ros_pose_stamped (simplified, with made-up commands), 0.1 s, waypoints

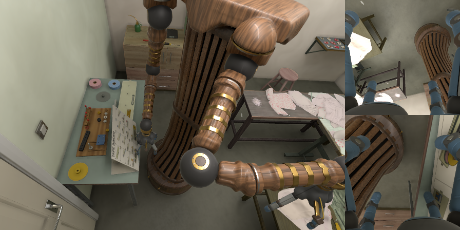R 305 -87 33, 0 0 -100, 7 -100 0, 160, tips 0 -90 179, 90 0 179, 0 89 179, -89 0 179. L 219 691 601, 0 0 -100, 94 -34 0, 195, tips 0 110 179, 110 0 179, 0 -110 179, -110 0 179. Base. Camera 734 451 1339, -48 -38 -79, -71 70 10
right_pose: {position: {x: 0.3053, y: -0.0867, z: 0.0331}, orientation: {x: -0.999, y: -0.034, z: 0.000, w: 0.002}}
right_gripper: {position: 0.1596}
right_thumb: {thumb_x: 0.0000, thumb_y: -0.0898, thumb_z: 0.1792}
right_index: {index_x: 0.0898, index_y: -0.0005, index_z: 0.1789}
right_middle: {middle_x: -0.0001, middle_y: 0.0894, middle_z: 0.1793}
right_ring: {ring_x: -0.0895, ring_y: 0.0002, ring_z: 0.1786}
left_pose: {position: {x: 0.2185, y: 0.6908, z: 0.6012}, orientation: {x: 0.819, y: 0.574, z: -0.001, w: 0.000}}
left_gripper: {position: 0.1954}
left_thumb: {thumb_x: 0.0000, thumb_y: 0.1097, thumb_z: 0.1788}
left_index: {index_x: 0.1098, index_y: 0.0000, index_z: 0.1788}
left_middle: {middle_x: 0.0000, middle_y: -0.1098, middle_z: 0.1788}
left_ring: {ring_x: -0.1098, ring_y: 0.0000, ring_z: 0.1788}
base: {forward: 0.0000, left: 0.0000, turn_left: 0.000}

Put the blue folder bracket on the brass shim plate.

right_pose: {position: {x: 0.3123, y: -0.0844, z: 0.0331}, orientation: {x: -1.000, y: -0.024, z: 0.000, w: 0.001}}
right_gripper: {position: 0.1600}
right_thumb: {thumb_x: 0.0000, thumb_y: -0.0899, thumb_z: 0.1791}
right_index: {index_x: 0.0928, index_y: 0.0005, index_z: 0.1789}
right_middle: {middle_x: 0.0001, middle_y: 0.0897, middle_z: 0.1793}
right_ring: {ring_x: -0.0897, ring_y: 0.0002, ring_z: 0.1790}
left_pose: {position: {x: 0.2187, y: 0.6904, z: 0.6014}, orientation: {x: 0.821, y: 0.570, z: -0.001, w: -0.001}}
base: {forward: 0.0003, left: 0.0002, turn_left: 0.000}
